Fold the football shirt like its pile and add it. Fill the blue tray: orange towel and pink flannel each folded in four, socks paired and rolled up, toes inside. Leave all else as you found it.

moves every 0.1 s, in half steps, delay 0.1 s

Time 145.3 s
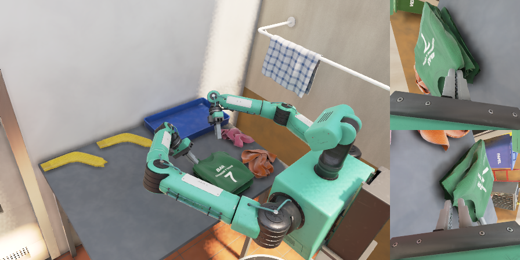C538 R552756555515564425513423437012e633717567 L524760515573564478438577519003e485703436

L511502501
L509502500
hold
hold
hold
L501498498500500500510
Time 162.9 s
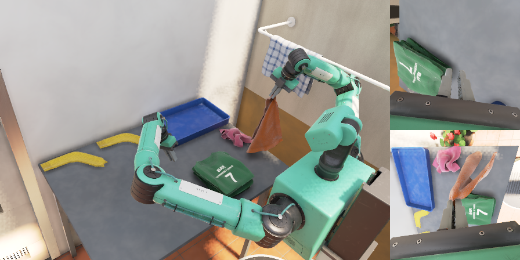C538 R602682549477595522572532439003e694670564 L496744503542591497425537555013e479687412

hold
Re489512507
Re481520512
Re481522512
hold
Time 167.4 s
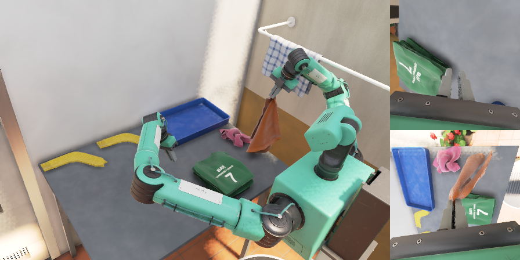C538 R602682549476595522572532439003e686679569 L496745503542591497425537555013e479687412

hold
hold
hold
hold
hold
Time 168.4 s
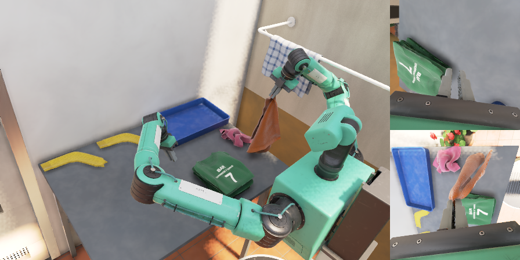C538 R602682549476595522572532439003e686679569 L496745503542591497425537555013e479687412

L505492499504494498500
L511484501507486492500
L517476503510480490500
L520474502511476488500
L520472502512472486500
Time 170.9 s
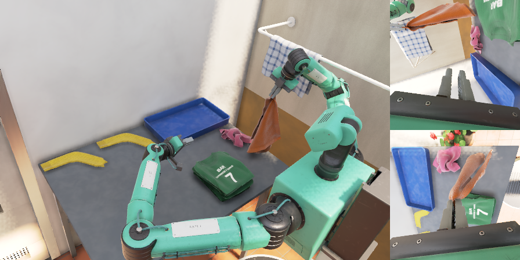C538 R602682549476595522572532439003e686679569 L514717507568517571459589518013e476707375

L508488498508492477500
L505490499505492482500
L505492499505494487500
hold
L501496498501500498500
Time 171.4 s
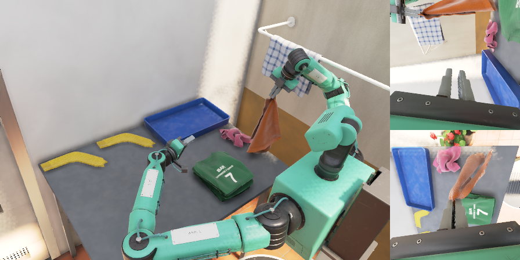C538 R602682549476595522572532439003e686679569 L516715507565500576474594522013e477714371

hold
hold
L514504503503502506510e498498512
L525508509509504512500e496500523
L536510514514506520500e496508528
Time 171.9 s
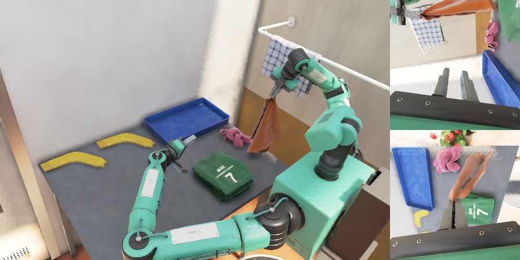C538 R602682549477595522572532439003e686679569 L517716508565501576472593524023e477714372

L543514518516508525500
L548516521516508528500
L550518522517508526500
L552516523517508526500
L552516523519508527500
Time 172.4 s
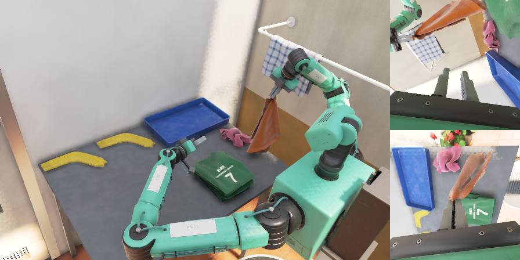C538 R602682549477595522572532439003e686679569 L530721514571505571452577542023e476717383

L551518524518508529500
L552518525516508528500
L554516526517506526500
L554516526517506526500
L553516528517508526500e502496557
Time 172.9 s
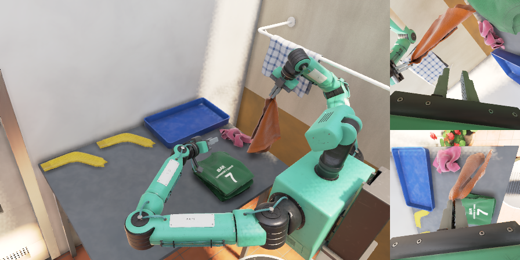C538 R602682549476595522572532439003e686679569 L543725521573511568440557555023e476719393

L555518529517508526500e503490559
L555518529517508526500e504488558
L555516529517508526500e508492560
L557518530516508525500e512498564
L558518531514508520500e513498565
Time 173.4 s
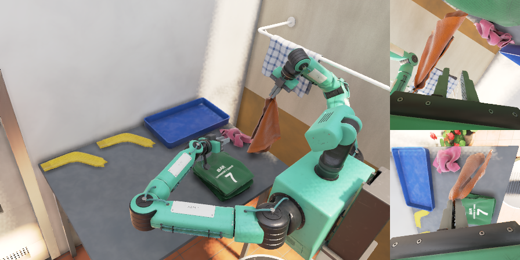C538 R602682549476595522572532439003e686679569 L560731530574519564433528569023e477716412

L559518534513508517500e517500567
L560518536512508516500
L564520537512508516500
L564518537512508516500
L556516534511508513500
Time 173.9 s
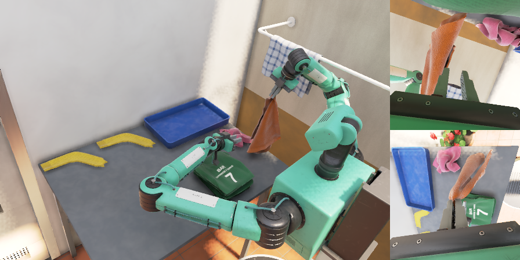C538 R602682549476595522572532439003e686679569 L575737540576523561436511576023e481716427

L548514529509508512500
L538510522508506509500
L530506517505504507500
L515502506502500504500
L504498500
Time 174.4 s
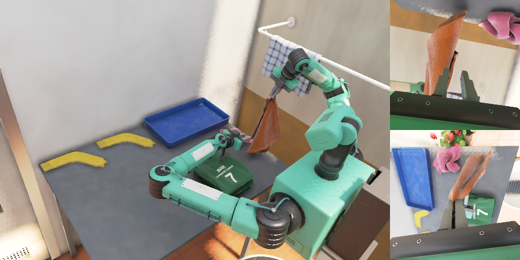C538 R602682549476595522572532439003e686679569 L586740547577526558440500580023e488715440

hold
hold
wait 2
L498498496
hold
hold
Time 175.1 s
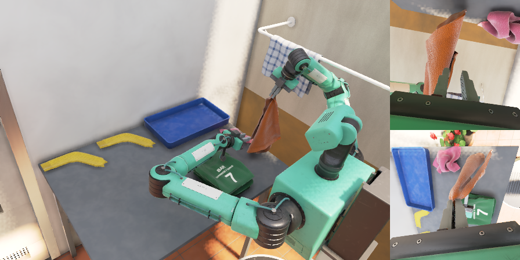C538 R602682549476595522572532439003e687679569 L586740547577526558439500580023e488715441

hold
L504500500
L510500503
L512502507
L516502509
L516504512
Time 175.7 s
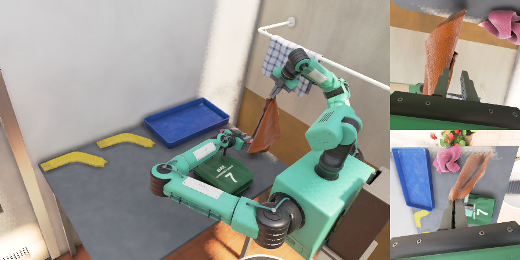C538 R602682549476595522572532439003e687679569 L589741549577526558440500580023e489715444

L516502512
L517504510500502500500
L516504509
L512502507
L507498504
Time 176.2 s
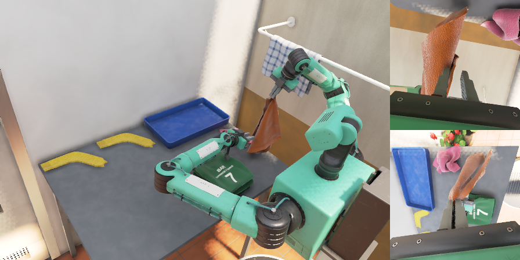C538 R602682549476595522572532439003e686679569 L593742552578526558440500580023e493716448

L503498502
L501498498
hold
hold
hold
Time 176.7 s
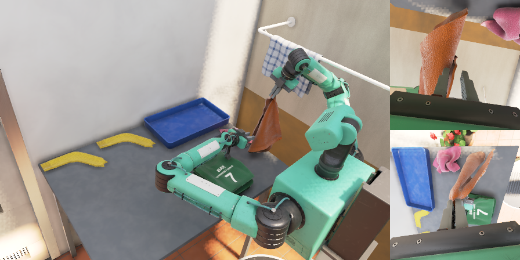C538 R602682549476595522572532439003e686679569 L593742553577526558440500580023e493716449

hold
hold
hold
hold
hold
hold
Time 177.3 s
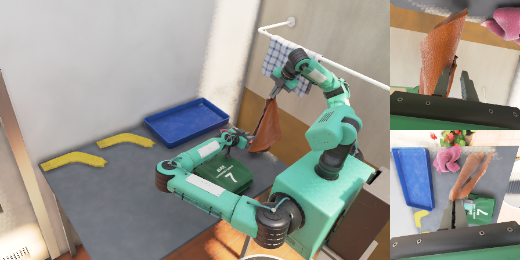C538 R602682549476595522572532439003e686679569 L593742553577526558440500580023e493716449

L499498497500500500478
hold
hold
hold
hold
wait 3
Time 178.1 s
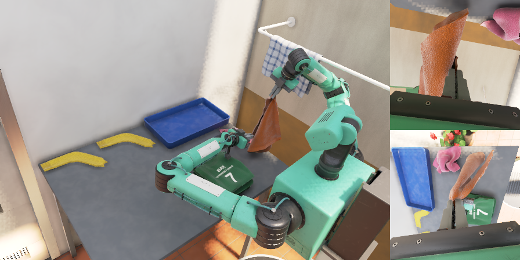C538 R602682549476595522572532439003e686679569 L593742553577526558440500580003e493716449

hold
hold
hold
hold
hold
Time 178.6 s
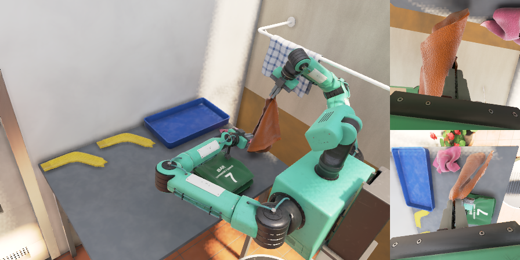C538 R602682549476595522572532439003e686679569 L593742553577526558440500580003e493716449

hold
hold
hold
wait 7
L502498497
R503498499 L503498499 B500501500
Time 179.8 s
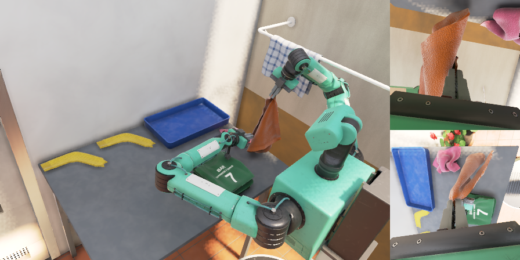C538 R602682549476595522572532439003e686679569 L593742553577526558440500580003e493716449

R504498500 L504498500 B500502500
R504498500 L506496501 B500503500
R504498500 L505496503 B500504500
R507498504 L507498504 B500506500
R510498506 L509498505 B500507500
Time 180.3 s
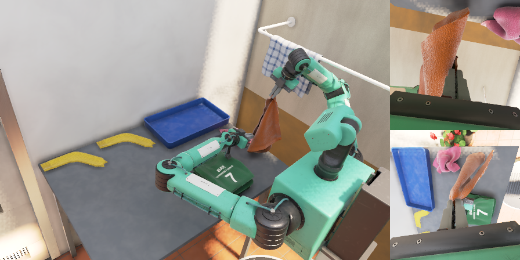C538 R602683549476595522572532439003e687680568 L594742553577526558440500580003e493716449

R510496506 L510498506 B500507500
R512496507 L512498507 B500508500
R514498508 L516498509 B500509500
R516498509 L515498511 B500510500
R516498512 L514498512 B500511500
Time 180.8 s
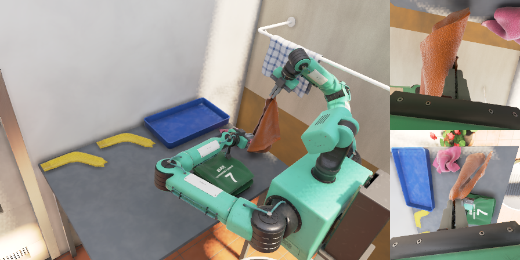C538 R603683549476595522572532439003e687681565 L594742553577526558440500580003e492715450

R516498512 L516498512 B500511500
R516496512 L520498514 B500512500
R520496514 L519498515 B500513500
R522498515 L522498515 B500514500
R521498516 L520498514 B500514500
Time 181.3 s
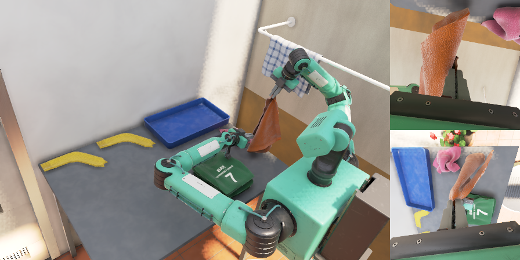C538 R603682549476595522572532439003e687683560 L594742553577526558440500580003e491715451

R522498517 L522498517 B500515500
R522498517 L522496517 B500515500
R522498517 L522496517 B500516500
R522496517 L524498518 B500516500
R523496516 L524498518 B500516500
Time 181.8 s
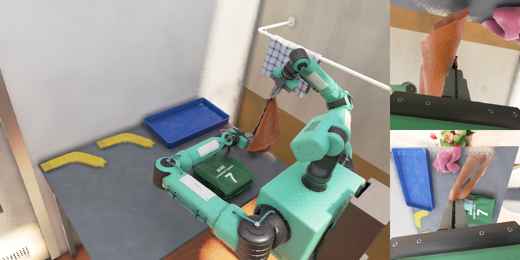C538 R603683550476595522572532439003e687686553 L593742553577526558440500580003e491715451

R525498517 L524498518502498501500 B500516500
R526498519e527506490 L526498519 B500517500
R526498519e525504489 L526496519 B500517500
R524496518e524506491 L523496520 B500517500
R524496518 L526496519 B500517500
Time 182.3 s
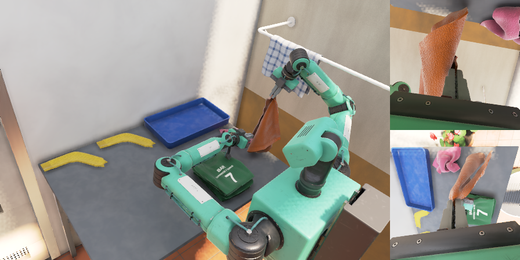C538 R603683550477595522572532439003e687688545 L594742553577526558440500580003e491715451

R526498519 L526498519 B500517499
R526498519 L526498519 B500517499
R524498518 L524498518 B500517500
R524498518500500500500 L522498517 B500517500
R522498517e519506490 L524498518 B500516500
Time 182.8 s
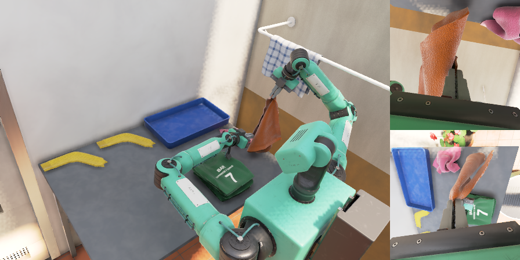C538 R603683550476595523572533439003e686690536 L594743553577526558440500580003e492716450

R522496517e523502488 L524496518 B500516500
R524496518 L524496518 B500515500
R523496516 L521496516 B500515500
R520498514 L519498515 B500514500
R519498515 L519498515 B500514500
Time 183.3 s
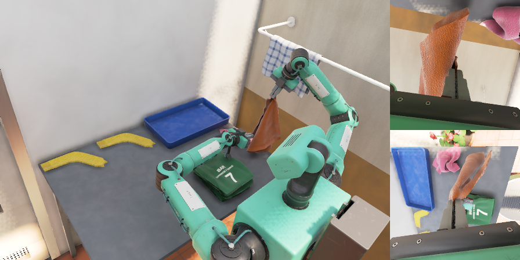C538 R603683550477595522572532439003e684691528 L594742553577526558440500580003e493717449

R519498515 L519498515 B500513500
R518498513 L520498514 B500512500
R517496510 L517498510 B500511500
R516496512 L515496511 B500511500
R515498511 L515496511 B500510500
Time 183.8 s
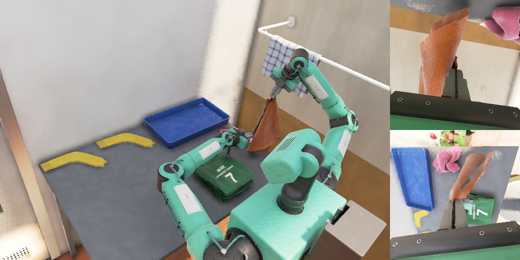C538 R603683550477595522572532439003e682693522 L594743553577526558440500580003e495719448

R512498507e511498493 L513496510 B500509500
R512496507 L512498507 B500508500
R512496507 L510498506 B500508500
R509498505 L509498505 B500507500
R507498504 L508496502 B500506500
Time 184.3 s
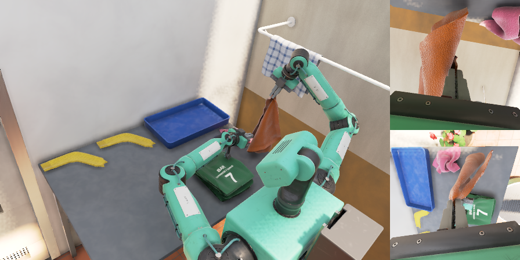C538 R603683550477595522572532439003e680693517 L593743554577526558440500580003e496720446

R506496501 L506496501 B500504500
R504496500 L505498503 B500503500
R503498499 B500502500
R501498498
L500496496
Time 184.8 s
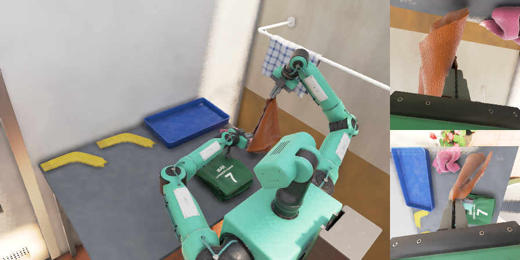C538 R603683550477595522572532439003e679693515 L593743554577526558440500580003e497720445

hold
hold
hold
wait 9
R495476497504502505500 L497478498499498502500
R489454499507502508500 L494458499
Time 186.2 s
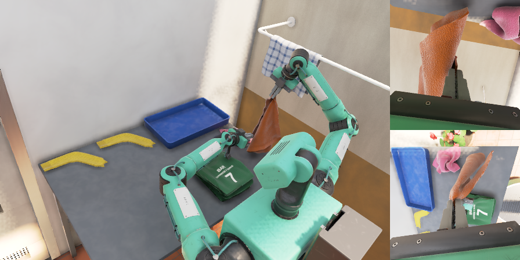C538 R602682550476594523572533439003e679693515 L593742554577526558439500580003e497720445

R483434497509502512500e482476508 L489438496498498503500
R477422496512504516500e476470509 L485426494497496505500
R475418495513506517500e473470510 L483422490496496507500
R476422498515506518500e477472508 L479426488495496504500
R476434498515504518500 L477434487495496504500
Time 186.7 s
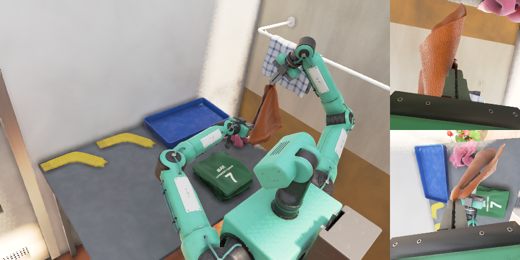C538 R597663550465588533564548440003e674687518 L590725553574531560437500578003e494701445

R476448493513504517500 L476440486497496505500
R474466492511504513500 L474446485496496507500
R475480491509502512500 L473454482495494509500
R475488491 L468460479494494510500
R477492492502502504500 L464462475493494512500
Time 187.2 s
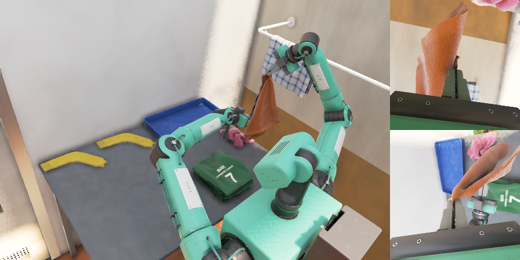C538 R590653549456579542556561444003e670683519 L583711549568539562433499574003e490680441

R474496490 L458466469493494512500
R473496487 L451468465494494515500
R473494487500500500500 L448470461494494515500
R474494485 L446472458492494514500
R474496485499502502500 L442474456492494514500
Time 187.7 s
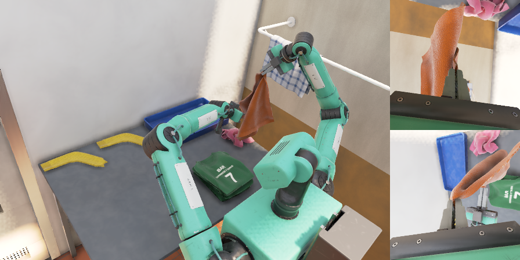C538 R582652547455579543555562443003e665680521 L569702540558552562429495570003e486657428

R472496484 L440476452494494515500
R472496484 L438476451494494515500
R470496483 L438476451492494514500
R470498483500502500500 L438478451492494514500
R470498483e489482499 L440478452494494515500
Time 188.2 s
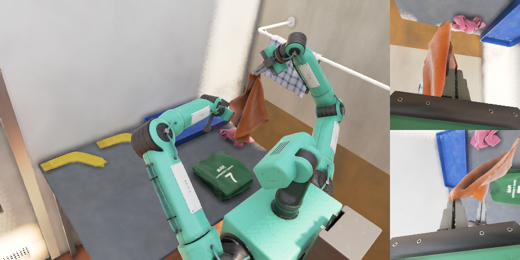C538 R575652543455579543554562443003e661678522 L553696528548562562427490567003e481646416

R471496481e496478495 L443476451494494515500e494460450
R473494478499502502500e489482499 L444476452492494514500e495462451
R471498479 L446474453492496518500
R465502480497500498500 L444474457491496520500
R465506480496500495500 L444474457491498520500
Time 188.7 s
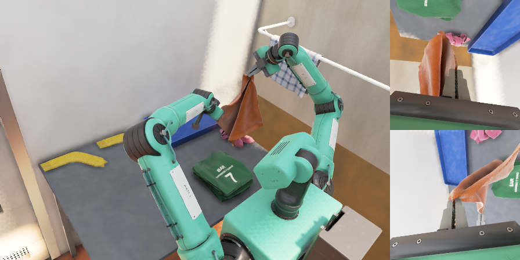C538 R567652539456579542553561441003e658674522 L537690516535573559425483565003e479635401

R465508477496502495500e479482500 L445472455491498520500
R465512476495502497500e487476495 L444470452492498523500
R468510475497500498500e485482498 L450472455493498521500
R482506483 L470482472495498513500
L490494490
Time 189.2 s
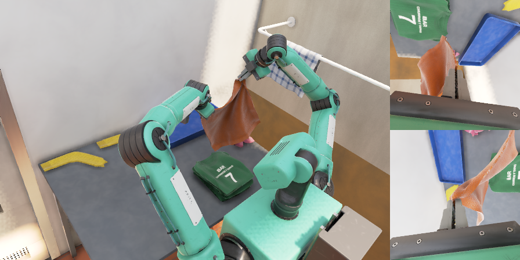C538 R558656533459583539555556438003e652668522 L523683504519582553428475565003e479627389

hold
hold
R499496495500502500500
R499496495
L499496495
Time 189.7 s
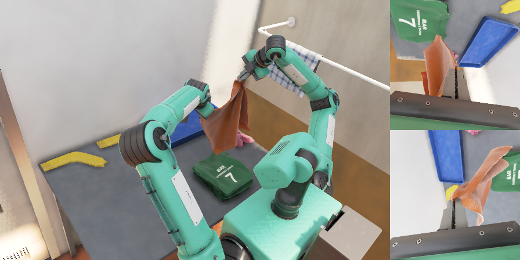C538 R558656534459583539555556438003e651668522 L523683505519583553428475565003e479627388

L499498495
hold
hold
hold
hold
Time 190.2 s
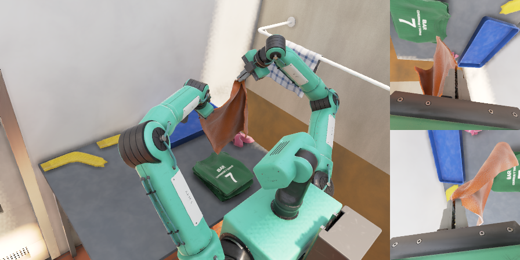C538 R558656534459583539555556438003e651668522 L523683504519583553428475565003e479627388

hold
hold
R483506486498500499500 L476486477498498508500
R467516477496500495500 L452476459493498517500
R460518470496502495500 L441472450491498520500
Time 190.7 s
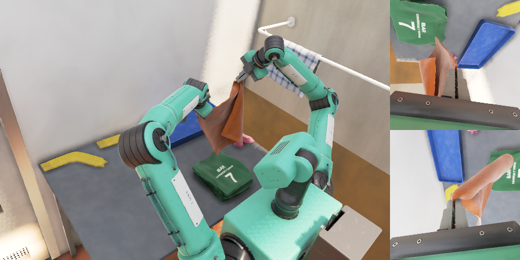C538 R555658532461584538556554437003e648667523 L518681500513585551429472565003e478625384

R460520470496502495500 L441476450492498523500e511482465
R462522469495502497500 L445480450492496523500e513482466
R462520469495500497500 L449480452490496522500e509484468
R461520468495500497500 L444482452490498522500e498492471
R460520466496502495500 L445488450491498520500e483504474
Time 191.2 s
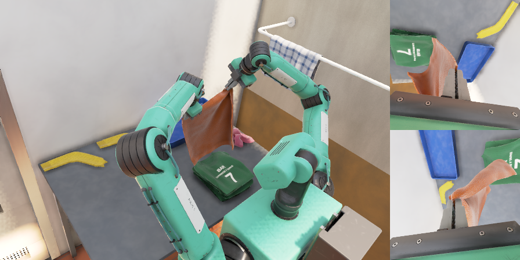C538 R545663525464587534557550434003e641666524 L504676489496590544433465566003e480622376

R460520466496502495500 L445494450492498518500e478508474
R459520463496500495500 L445496450492498514500e470512476
R460518461494500494500e468472491 L450498451491498508500e459522474
R461518459494500494500e468466487 L451502449491500504500e460522473
R460518457495502493500e457478491 L449504448492500502500e469516466
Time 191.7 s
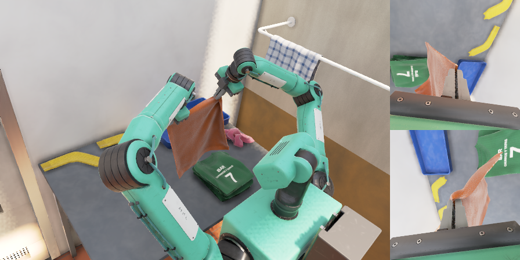C538 R532670515469590530559543432003e630660523 L488675475484592536437463568003e471625365

R460520454495500493500e447486495 L450506446490498501500e474514465
R458522453495500493500e446490494 L452508447490498501500e469520466
R458522453495500493500e442490492 L454510448490500501500e456534468
R457522450495500493500e440490491 L453512445490500501500
R455522449492500493500e440492489 L454516444490498501500
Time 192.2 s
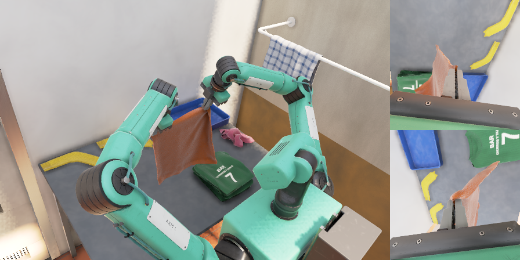C538 R522676503475593526561536430003e618657521 L475677463484594529437468571003e463630357

R456522447492500493500 L456516445492498502500
R459524447495500493500 L457518446492500502500
R463522451497500494500 L461518450493500501500e467532470
R466518458497502494500 L467518456493500501500e465538477
R475514467496500495500 L476516466493500501500e475530483
